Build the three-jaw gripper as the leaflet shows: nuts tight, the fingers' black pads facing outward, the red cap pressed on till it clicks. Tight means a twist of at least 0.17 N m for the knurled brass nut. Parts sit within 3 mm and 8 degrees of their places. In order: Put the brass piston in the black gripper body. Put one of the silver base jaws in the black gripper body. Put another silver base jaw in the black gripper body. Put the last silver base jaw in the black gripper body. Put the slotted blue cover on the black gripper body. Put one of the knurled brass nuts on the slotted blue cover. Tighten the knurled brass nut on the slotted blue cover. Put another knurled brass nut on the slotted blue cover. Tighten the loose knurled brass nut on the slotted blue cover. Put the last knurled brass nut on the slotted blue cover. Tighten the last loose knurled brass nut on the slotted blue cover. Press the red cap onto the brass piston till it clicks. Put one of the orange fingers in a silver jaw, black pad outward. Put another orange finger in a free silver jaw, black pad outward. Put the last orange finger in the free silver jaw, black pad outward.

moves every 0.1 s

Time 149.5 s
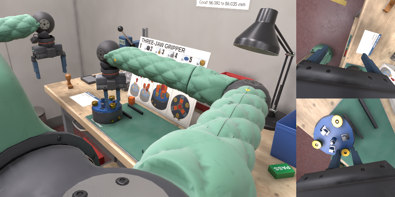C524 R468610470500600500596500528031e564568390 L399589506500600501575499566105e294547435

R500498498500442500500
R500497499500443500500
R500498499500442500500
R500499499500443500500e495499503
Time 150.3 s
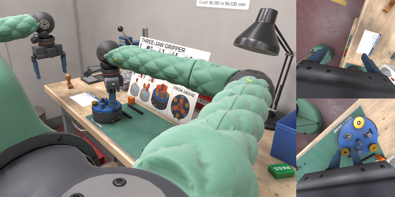C524 R468610471501600500465500594031e566561390 L399589506500600501575499566105e294547435

R500498498499442500500
R500499498499443500500
R500499499500444501500
R500498499500442501500
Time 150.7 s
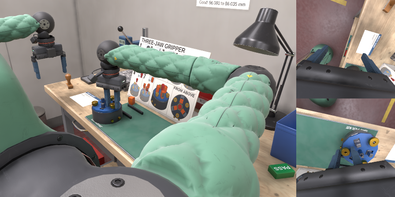C524 R468610471500600500408500538031e566559390 L399589506500600501575499566105e294547435

R500498498500442500500
R500498498500442500500e495500503
R500498498500443500469
R500498499500457500500
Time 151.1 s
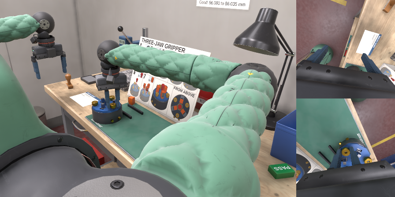C524 R468610470500600500409500459024e566557390 L399589506500600501575499566105e294548435

R500498499500479500500
hold
hold
hold
R501498499500523500500
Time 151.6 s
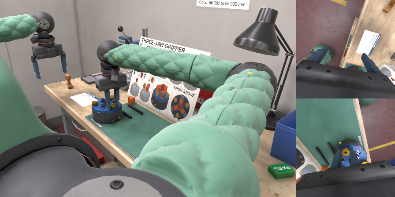C524 R468610470500600500414500450023e566557390 L399589506500600501575499566105e294547435

R501498499500546500500
R501498499500556500500e494509503
R501498499501556500500
R501498499501558500500
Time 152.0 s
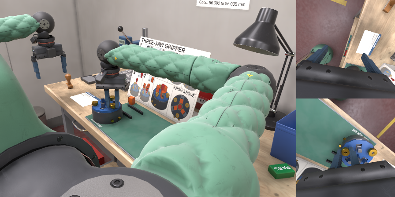C524 R468610470500600500402500518023e566558390 L399589506500600501575499566105e294547435

R501498499500558500500
R501498499500558500500
R501498499500558499500e493510503
R501498499500557499500
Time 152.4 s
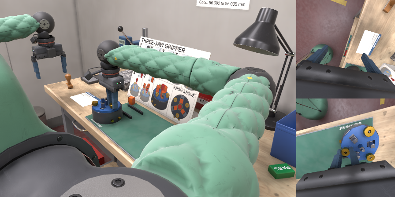C524 R468610470500600500446500584023e566561390 L399589506500600501575499566105e294547435

R501498499501557500500
R501499499501558500500
R501499499500557500500
R501499499500558500500
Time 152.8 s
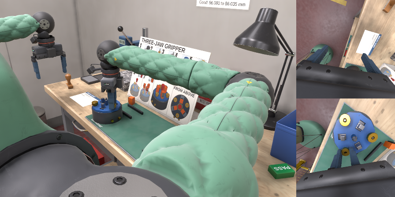C524 R468610470500600500524500597023e565563390 L399589506500600501575499566105e294547435

R501499499500557499500
R501499499500558499500e492513503
R501499499501557500500
R501499499501558500500
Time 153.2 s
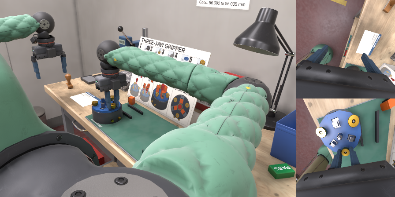C524 R468610470500600500587500550023e565567390 L399589506500600500575499566105e294547435

R501499499500558500500
R501499499500557499500
R501499499500557499500
R501499499500557500500
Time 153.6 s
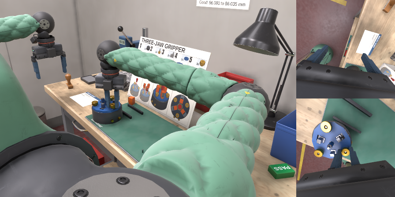C524 R468610470500600499596500471023e564570390 L399589506500600501575499566105e294547435

R501499499500558500500e492515502
R501499499500556499500
R501499499500557499500
R501499499500557500500e490516502
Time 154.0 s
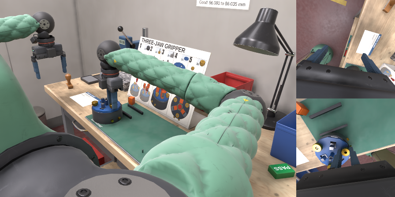C524 R468610470500600499544500410023e563575389 L399589506500600501575499566105e294547435

R501499499500558500515
R501499499500543500508
R501499499500521499500
hold
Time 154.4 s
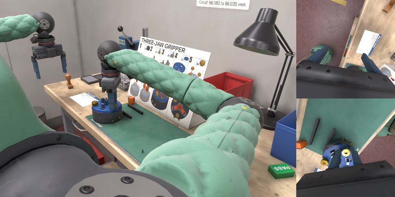C524 R468610471500600500486500401031e562580389 L399589506500600501575499566105e294547435

R499498498
R499498498500486500500
R499498498500463500500
R500498498500447500500
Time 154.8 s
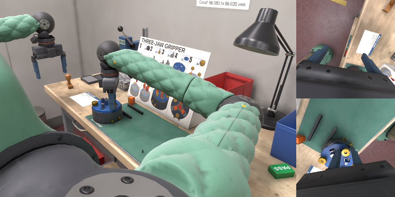C524 R468611470501600499509499400031e562578389 L399589506500600501575499566105e294547435

R501498499500443501500
R501499499500443501500e498492503
R501498499500442500500
R500498498500443500500
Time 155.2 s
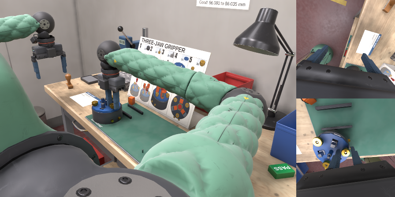C524 R468611471501600499579499438031e563573390 L399589506500600501575499566105e294547435

R500498498500441500500
R500498498500443501500
R500498499500443501500
R500499499500442500500e496496503
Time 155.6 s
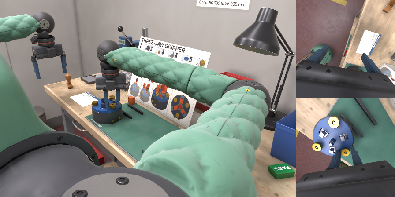C524 R468611470500600499598500517031e565568390 L399589506500600501575499566105e294547435

R501498498500443500500
R500498498500443500500
R500498499500442500500
R500498498500443501500
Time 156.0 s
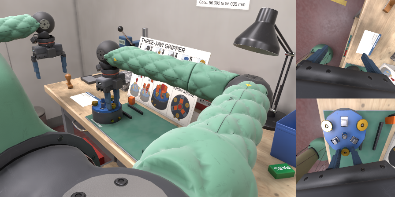C524 R468611471501600500554500584031e565564390 L399589506500600501575499566105e294547435

R501498498500443501500
R501498499500443500500
R499498499500443500500
R499498498500443500500
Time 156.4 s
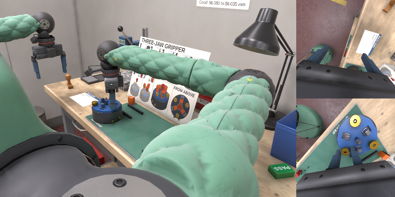C524 R468610471500600500475500597031e566561390 L399589506500600501575499566105e294547435

R500499498500442500500e495500503
R501498499500442500500
R500498499500442500500
R500498498500443500500
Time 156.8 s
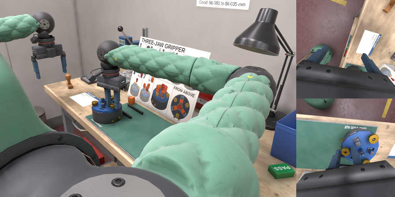C524 R468610471500600500417500556031e566559390 L399589506500600501575499566105e294547435

R500498498500442500500
R500498499500443500500
R500499499500442500469
R500499498500457500500
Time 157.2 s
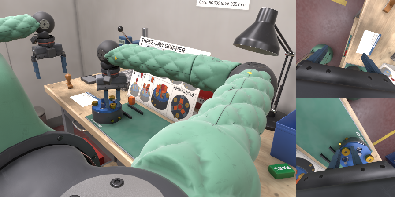C524 R468610471500600500406500467031e566556390 L399589506500600501575499566105e294547435

R500499498500479500500
R500498498500494500500
hold
hold
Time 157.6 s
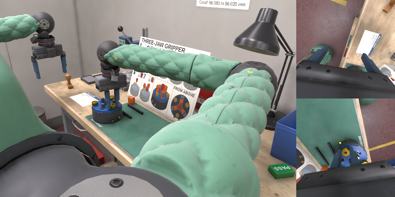C524 R468610470500600500414500450024e566556390 L399589506500600501575499566105e294547435

R501498499500523500500e494509503
R501498499500546500500
R501498499500556500500
R501498499500557500500
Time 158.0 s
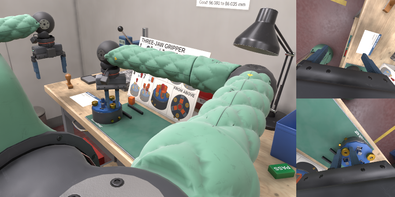C524 R468611470500600500400500498024e566558390 L399589506500600501575499566105e294547435

R501498499500558500500
R501498499500557500500
R501498499500556500500
R501498499500558500500
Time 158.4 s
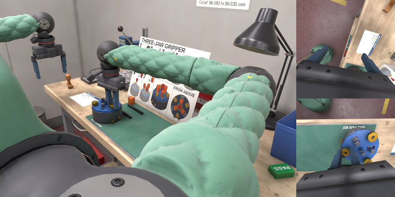C524 R468611470500600500429500571024e566559390 L399589506500600501575499566105e294547435

R501498499500558500500e492511504
R501498499500558500500
R501498499500559500500
R501498499500557499500
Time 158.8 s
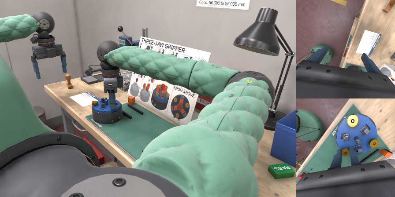C524 R468611470500600500503500600024e566563390 L399589506500600501575499566105e294547435

R501498499500558499500
R501498499500557500500
R501498499501557500500e494512502
R501498499501557500500
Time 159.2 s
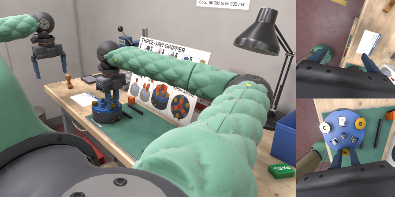C524 R468611470500600500576500565024e565565390 L399589506500600501575499566105e294547435

R501498499500557500500
R501498499500557500500
R501498499500556499500e491513503
R501499499500557499500
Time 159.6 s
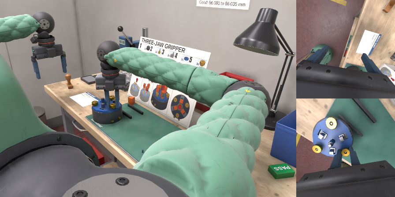C524 R468611470500600500600500500024e564569390 L399589506500600501575499566105e294547435

R501499499501557500500
R501499499501557500500
R501499499500557499500
R501499499500557500500
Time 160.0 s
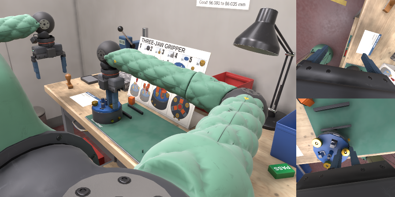C524 R468611470500600500560500420024e563574389 L399589506500600501575499566105e294547435

R501499499500556500500
R501499499500557500515e490517502
R501499499500543500507
R501499499500522500500
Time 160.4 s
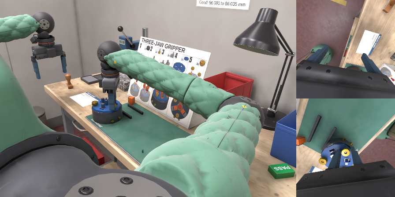C524 R468611470500600500491500400039e562580389 L399589506500600501575499566105e294547435

R500498498
hold
R499498498500485499500
R500498498500463500500
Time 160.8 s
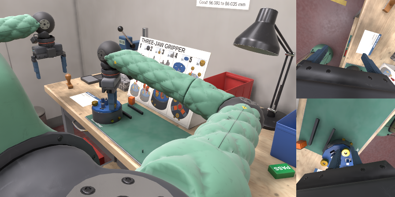C524 R468611470500600500493500400031e562579389 L399589506500600501575499566105e294547435

R500498499500448500500
R501498499500442500500
R500499498500442500500
R501498498500443500500
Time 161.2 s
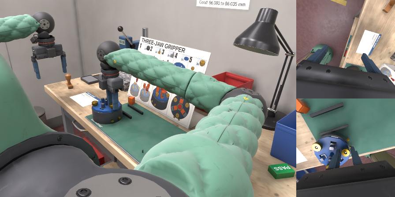C524 R468611470501600500565499424031e563573390 L399589506500600501575499566105e294547435

R500498498500443501500e497494503
R500498499500443501500
R500498499500442500500
R500498499500442500500
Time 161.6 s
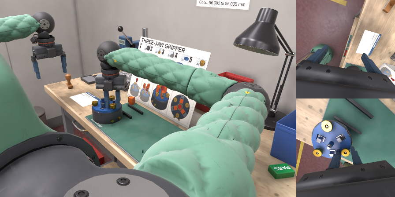C524 R468611470501600500600499496031e564569390 L399589506500600501575499566105e294547435

R500499498500442500500
R501498498500442500500
R501497499500443501500
R500498499500442501500e497498502
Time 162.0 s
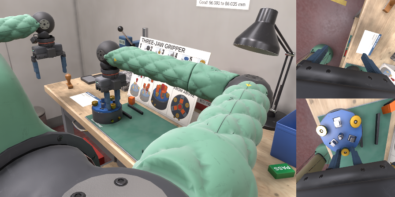C524 R468611470501600500571500571031e565564390 L399589506500600501575499566105e294547435

R500499498500442500500
R500499498500442500500
R500498499500442500500
R500498499500442500500
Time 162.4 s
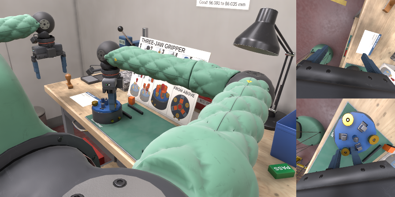C524 R468611471501600500495500600031e566562390 L399589506500600501575499566105e294547435

R500498498500443500500
R500498498500442500500
R500498499500443500500
R500498499500441500500e495500503
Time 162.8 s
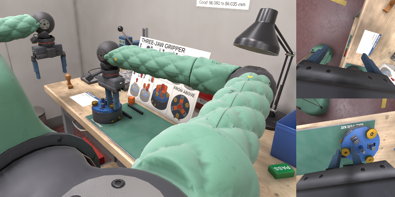C524 R468611470500600500424500564031e566559390 L399589506500600501575499566105e294547435

R500498498500442500500
R500499498499443500500
R500498499500443500500
R500499498500442500469
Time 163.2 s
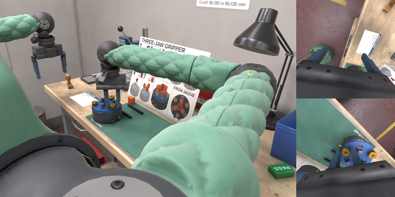C524 R468611471500600500401500488031e566557390 L399589506500600501575499566105e294548435

R500498498500456500500
R500498498500479500500
hold
hold
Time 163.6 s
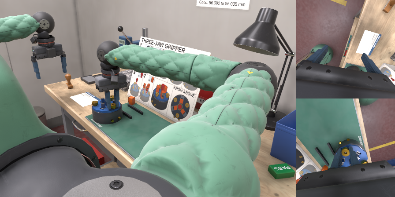C524 R468611470500600500413500450022e566556390 L399589506500600501575499566105e294548435

hold
R501498499500523500500
R501498499500545500500
R501498499500556500500e495510502
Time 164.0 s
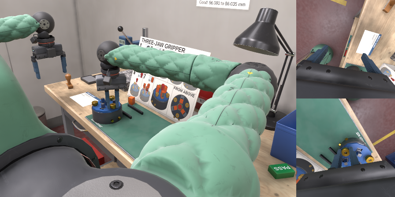C524 R468611470500600500401500487022e566557390 L399589506500600501575499566105e294548435

R501498499500558500500
R501498499500558500500
R501498499500558500500
R501498499500558500500
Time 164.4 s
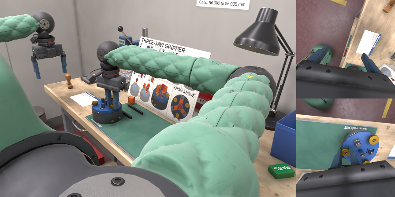C524 R468611470500600500423500564022e566559390 L399589506500600500575499566105e294547435

R501498499500558500500
R501498499500557500500e492510504
R501498499500558499500
R501498499500557499500
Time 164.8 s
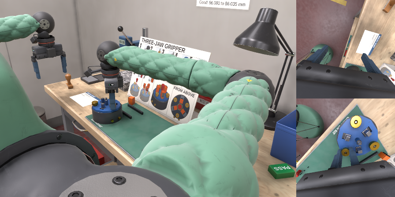C524 R468611470500600500494500600022e566562390 L399589506500600501575499566105e294547435

R501498499500557500500
R501498499500558500500
R501498499500556499500e494511502
R501498499500558499500
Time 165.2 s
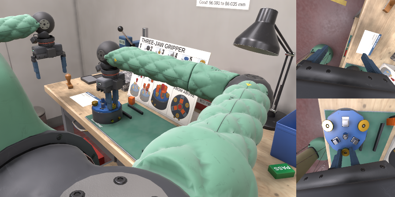C524 R468611470500600500568500573022e565564390 L399589506500600501575499566105e294547435

R501498499500558499500
R501498499500558499500
R501498499501556499500
R501498498501556499500e493513502
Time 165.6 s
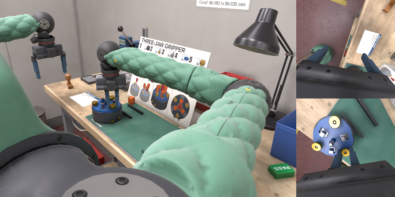C524 R468611470500600500600500499022e565568390 L399589506500600501575499566105e294547435

R501499498500557499500
R501499498500556500500
R501499498500556500500
R501499499500557500500
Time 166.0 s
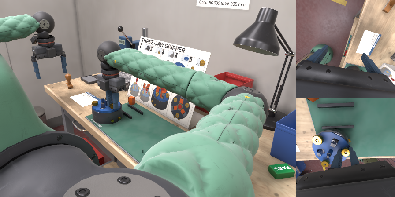C524 R468611470500600500568500427022e564573389 L399589506500600501575499566105e294547435

R500499499500557500500
R500499499500557500500e491514502
R500499499500556500514
R501499499500542499509
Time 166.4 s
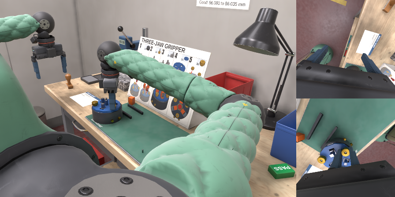C524 R468611470500600500503500400022e562578389 L399589506500600501575499566105e294547435

R501499499500520500500
hold
R499498498
hold
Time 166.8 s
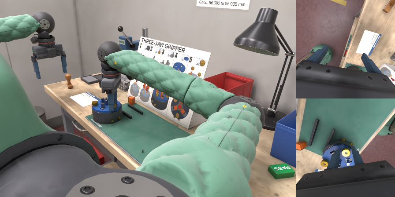C524 R468611471500600500486500401031e562579389 L399589506500600500575499566105e294547435

hold
hold
hold
R501498498500486500500
R501498498500464500500e497495503
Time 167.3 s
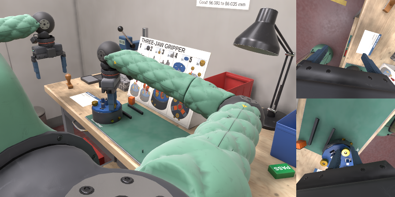C524 R468611470500600500492500400031e562578389 L399589506500600501575499566105e294547435

R500498499500449500500
R500499499500445500500
R500499498500443500500
R501498498500444500500
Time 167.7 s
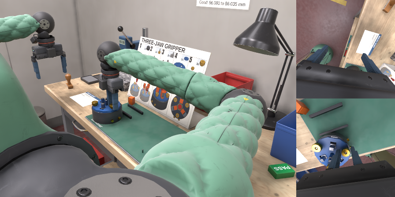C524 R468611471500600499555499417031e563573389 L399589506500600501575499566105e294547435

R500498498500443500500
R500498499500444500500
R500498499500442500500e496495503
R500499498500443501500
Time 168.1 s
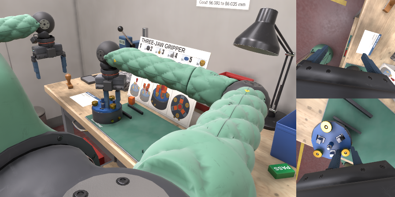C524 R468611471501600500600499493031e564568390 L399589506500600501575499566105e294547435

R500499498500443501500
R501498499500445500500
R501497499500443500500
R500498499500444500500
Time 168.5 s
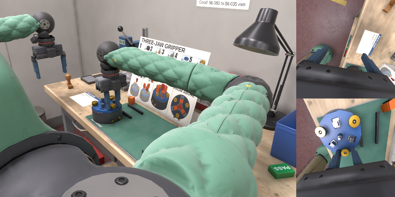C524 R468611471501600500573499568031e565565390 L399589506500600501575499566105e294547435

R500499498500444500500
R500498498500443500500
R500498499500444501500e495500503
R500498499500443500500
